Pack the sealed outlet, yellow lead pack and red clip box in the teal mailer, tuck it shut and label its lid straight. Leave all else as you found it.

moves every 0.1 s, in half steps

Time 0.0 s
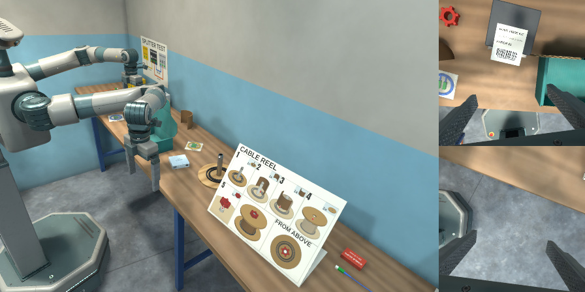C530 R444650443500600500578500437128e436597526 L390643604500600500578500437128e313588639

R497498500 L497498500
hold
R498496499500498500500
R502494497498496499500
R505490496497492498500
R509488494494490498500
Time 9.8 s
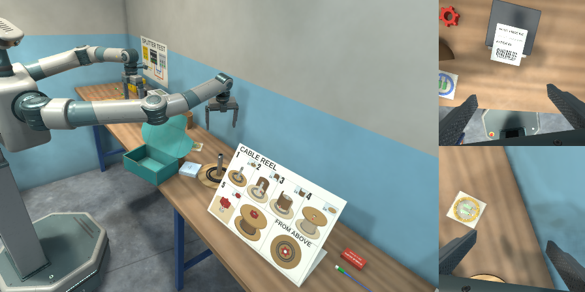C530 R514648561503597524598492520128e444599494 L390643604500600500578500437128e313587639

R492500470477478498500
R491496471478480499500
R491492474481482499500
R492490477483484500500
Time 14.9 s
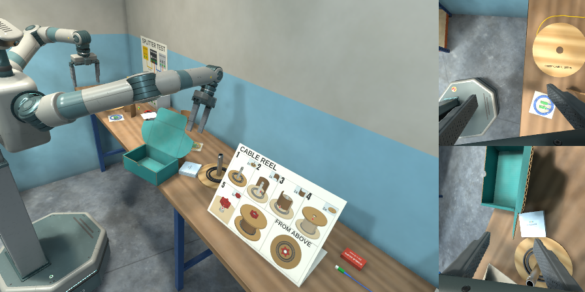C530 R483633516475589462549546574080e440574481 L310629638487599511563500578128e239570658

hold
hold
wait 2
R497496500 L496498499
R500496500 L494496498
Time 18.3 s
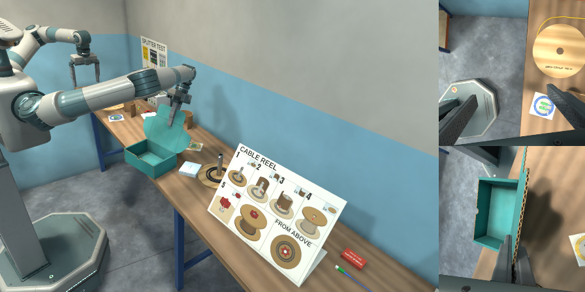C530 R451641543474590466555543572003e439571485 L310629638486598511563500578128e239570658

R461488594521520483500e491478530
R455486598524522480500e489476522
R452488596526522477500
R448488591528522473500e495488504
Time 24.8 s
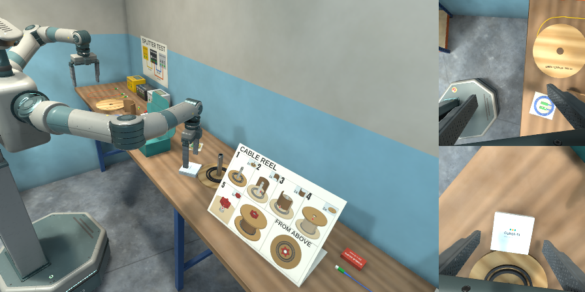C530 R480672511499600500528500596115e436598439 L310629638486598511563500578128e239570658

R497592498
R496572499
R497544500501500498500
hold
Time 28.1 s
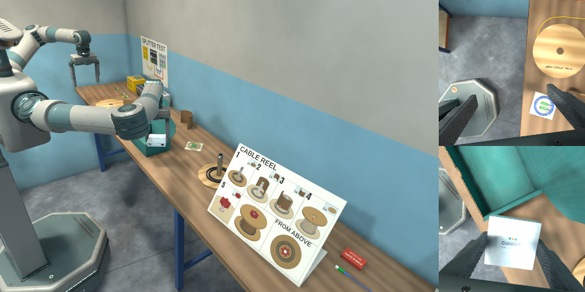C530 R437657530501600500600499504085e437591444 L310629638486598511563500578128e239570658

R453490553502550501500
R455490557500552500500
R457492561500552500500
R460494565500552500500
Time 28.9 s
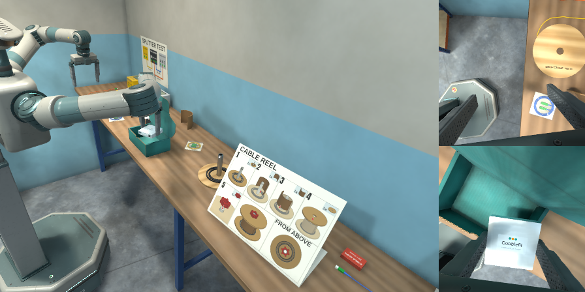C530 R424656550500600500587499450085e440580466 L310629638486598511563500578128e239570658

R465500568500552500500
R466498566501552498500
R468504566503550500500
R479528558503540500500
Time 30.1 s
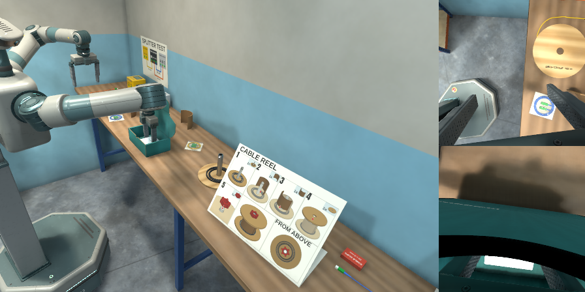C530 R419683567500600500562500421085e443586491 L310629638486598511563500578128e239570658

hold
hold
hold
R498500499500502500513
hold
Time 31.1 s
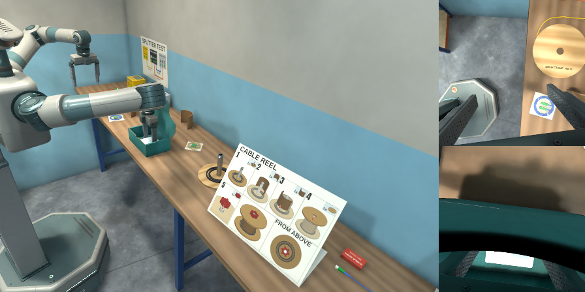C530 R419680567500600500561500421098e442585490 L310629639486598511563500578128e239570658

R485362490e485438472
R486354488500496500500e481434475
R491352491500492500500e479434478
R499352494498488499500e478436482
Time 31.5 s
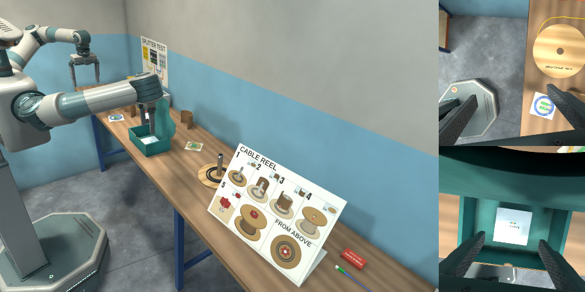C530 R418658565500600501562500422098e440575484 L310629638486598511563500578128e239570658

R506350499498484499500
R510350502498480499500
R515350506499478502500
R521352508499476502500e478450507
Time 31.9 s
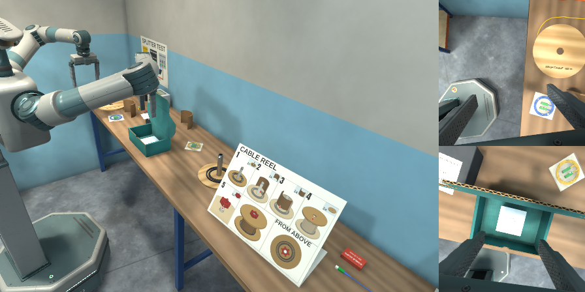C530 R419635566501600500570500428098e437566482 L310629638486598511563500578128e239570658

R531354507500476500500e476450513
R550366508500474500500e479456517
R575382511498474499500
R600408514498472499500
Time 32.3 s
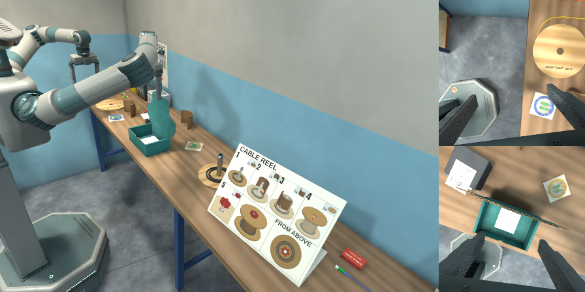C530 R427613568500600500579500439098e433559483 L310629638486598511563500578128e239570658

R621442516498474499500
R633480515498474499500
R640512513501476498500
R638540509501476498500e515536538
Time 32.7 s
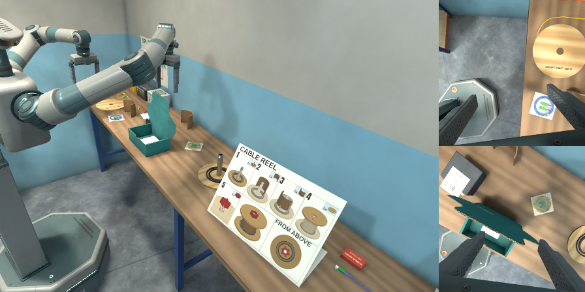C530 R446607571499600500587501451098e434560489 L310629639486598511563500578128e239570658

R629566505501476496500e517542534
R614590502501476496500e520550527
R596612499501474496500e525560520
R578628496500476497500e526568511
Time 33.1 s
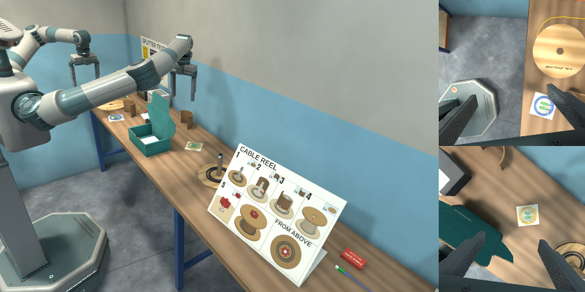C530 R465618572499600500593501463098e437567493 L310629638486598511563500578128e239570658

R562638492500476497500e525570503
R549642490500478497500e524572497
R541642487501478498500e522572496
R536642486501478498500e520570499
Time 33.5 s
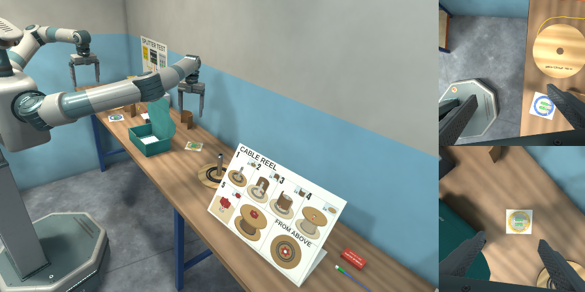C530 R474641571500600500597500476098e441578493 L310629638486598511563500578128e239570658

R536642486501478498500e518570503
R530620489501482498500
R519576494
hold
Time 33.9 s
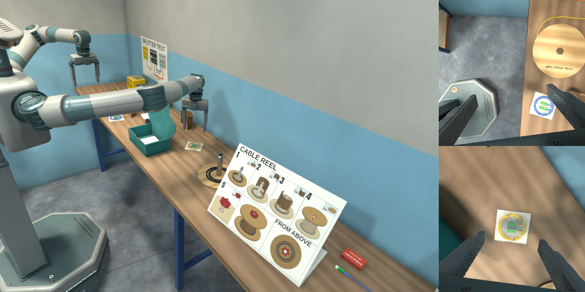C530 R480661569500600500599500486098e443588492 L310629638486598511563500578128e239570658

hold
hold
hold
hold
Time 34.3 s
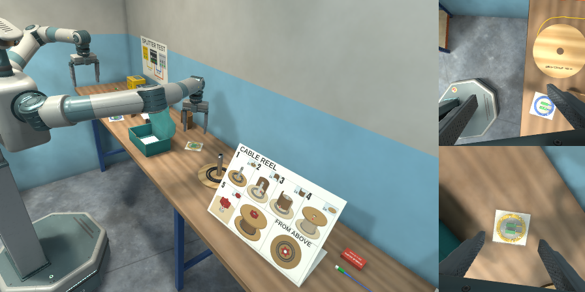C530 R480662569500600500599500487098e443588492 L310629638486598511563500578128e239570658

R497534500500500500520
R494568501
R496598499
R496604499e505546513
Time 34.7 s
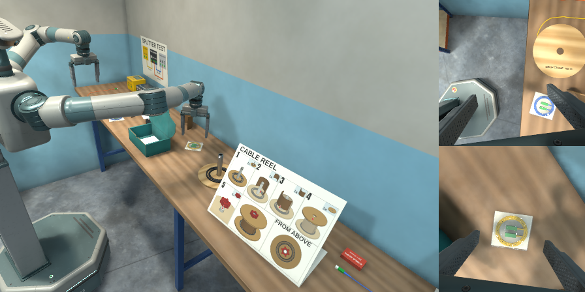C530 R480670570500600500599500487118e444593493 L310629638486598511563500578128e239570658

R497592498
R496572499
R496546499
hold
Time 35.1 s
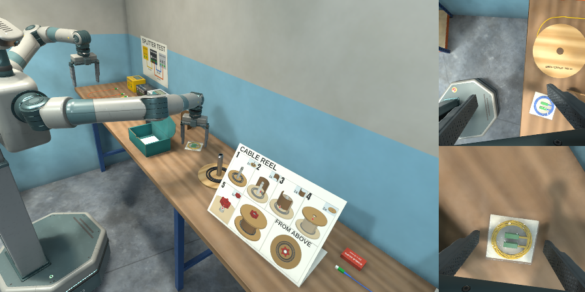C530 R480684570500600500599500487118e444598494 L310629638486598511563500578128e239570658

hold
hold
hold
R498496499500498500460
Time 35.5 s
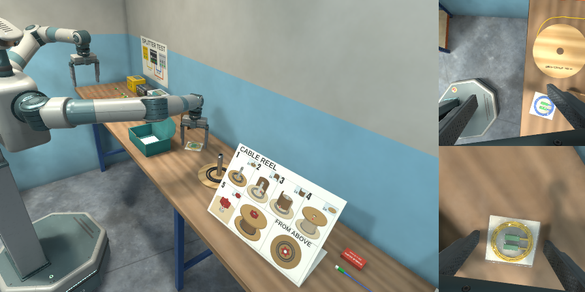C530 R480685570500600500599500487117e444599494 L310629638486598511563500578128e239570658

R498496499500498500460
R498496499500500500460
R498498499500500500490
R498490499500500500490
R497450498500500500490
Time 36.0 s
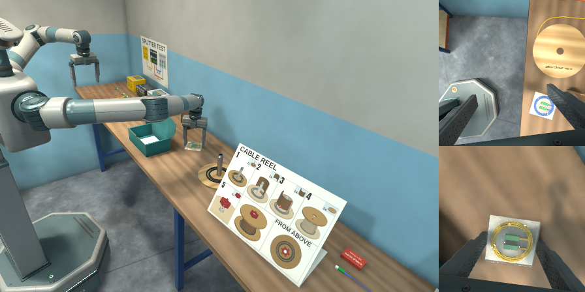C530 R480685570500600500599500487089e444599494 L310629638486598511563500578128e239570658

R496404495500502500500e495456497
R494368488500508500500
R491352479500512500500
R487348474500516500500
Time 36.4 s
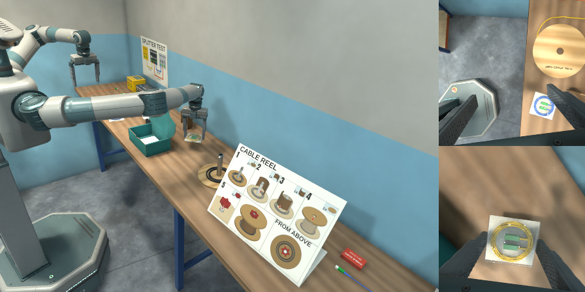C530 R479668568500600501599500484089e444591490 L310629638486598511563500578128e239570658

R489348470500518500500e488436479
R487348469497520500500e485434487
R487350469497520500500e482434490
R485348470499520502500e481436492
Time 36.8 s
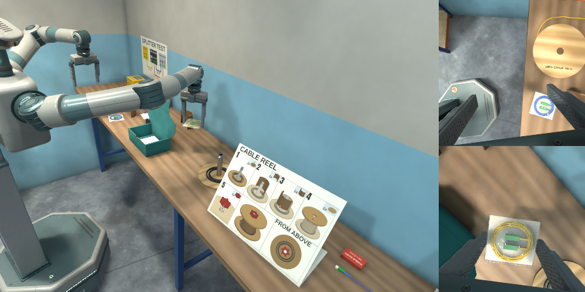C530 R478644564500600500597500474089e442581486 L310629638486598511563500578128e239570658

R484350467500520500500
R473352462500522500500
R459360457498522499500
R436376448497524500500e479448461
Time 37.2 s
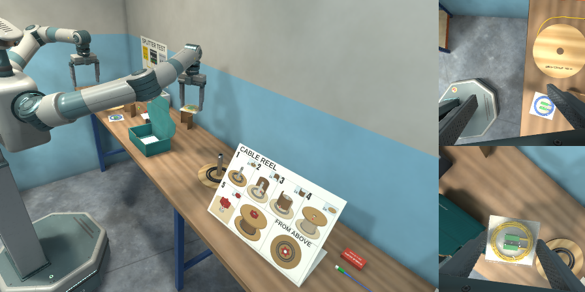C530 R475621558501600501593500463089e439571482 L310629638486598511563500578128e239570658

R415394440499524502500e480456445
R392426434499524502500e483472427
R378458434499522502500e486490419
R368494441499522502500e490506424
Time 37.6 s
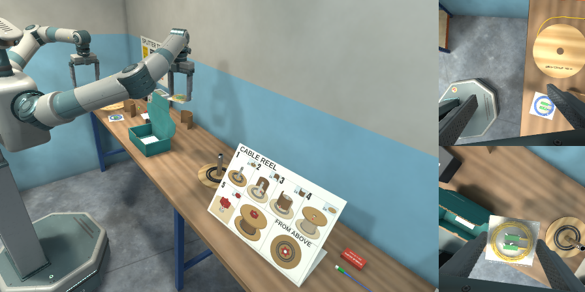C530 R460607549501600500587499451089e436566470 L310629638486598511563500578128e239570658

R365526456499522502500e494516435
R369558481500524503500e500520458
R381582507500524503500e504520483
R398602531499524504500e511518512
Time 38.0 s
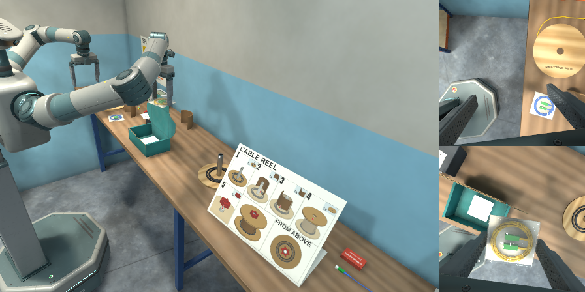C530 R440614544502600500580499440089e435568462 L310629638486598511563500578128e239570658

R413616547499522504500e515518535
R427622559500520503500e518518551
R435626564500520503500e518518564
R439626570502520501500e519520574
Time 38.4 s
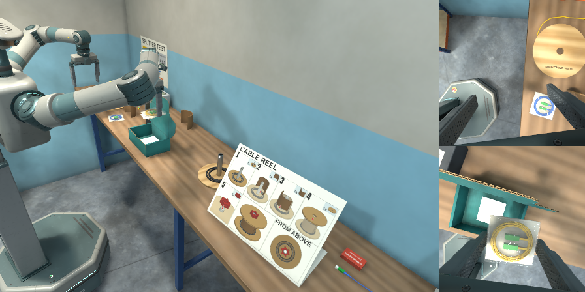C530 R428632552501600499572499431089e437570468 L310629638486598511563500578128e239570658

R442628569502520501500e517524583
R446630567502518501500e516528589
R454632563502516501500e516536585
R471640548e518548569
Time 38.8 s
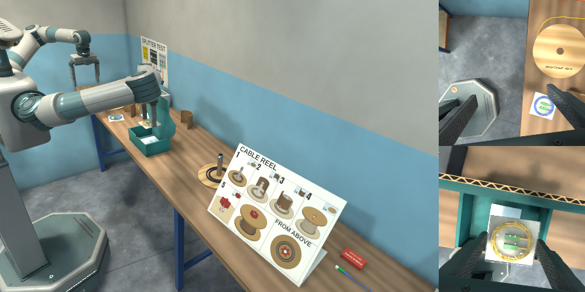C530 R420652562501600499564499424089e440574481 L310629638486598511563500578128e239570658

R490644532e518558554
R500636514e516560540
R503616507
R500578503503500500500
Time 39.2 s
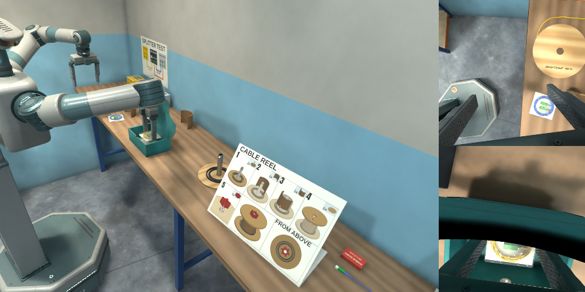C530 R420674566500600499563499422089e442582488 L310629638486598511563500578128e239570658

hold
hold
hold
hold
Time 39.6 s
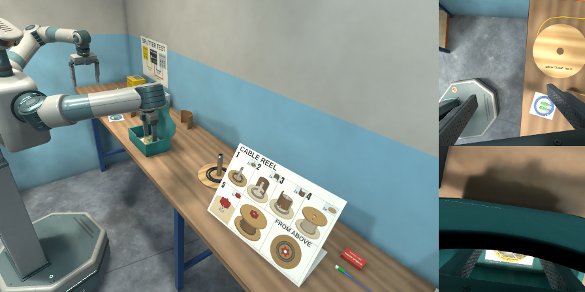C530 R420679567500600500563500422089e443585489 L310629638486598511563500578128e239570658

hold
R498500499500500500513
hold
hold
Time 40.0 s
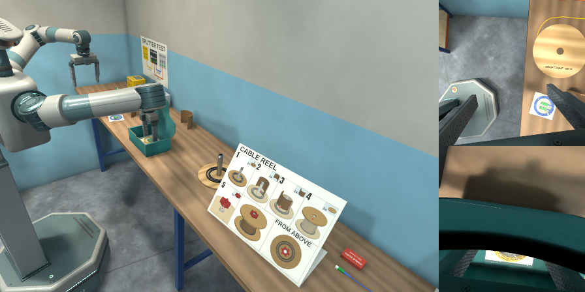C530 R420679567500600500563500422102e443585489 L310629638486598511563500578128e239570658

hold
R497474498
R493434495
R490396490
R483374483e485442472
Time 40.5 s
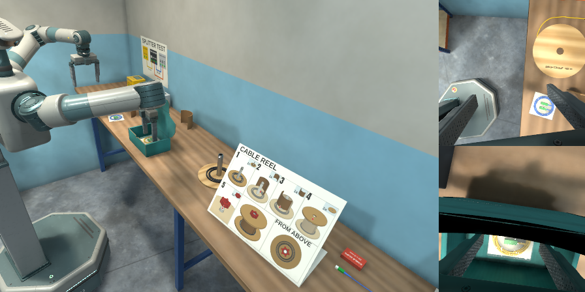C530 R419671566500600500563500422102e442582487 L310629639486598511563500578128e239570658

R487382466500492500500
R496410446500480500500
R510438424499468502500
R518458408497458500500
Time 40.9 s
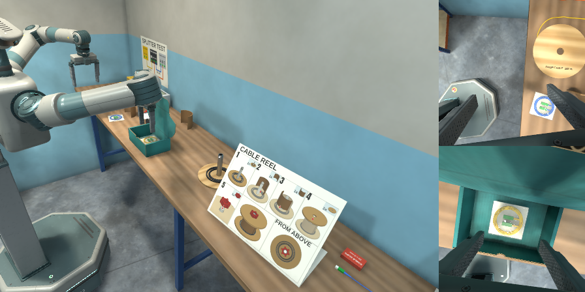C530 R418656559501600501569500428102e440576477 L310629639486598511563500578128e239570658

R526466396497454500500
R528466387498454499500
R529468386500454500500e482536383
R525470395500454500500e480534393
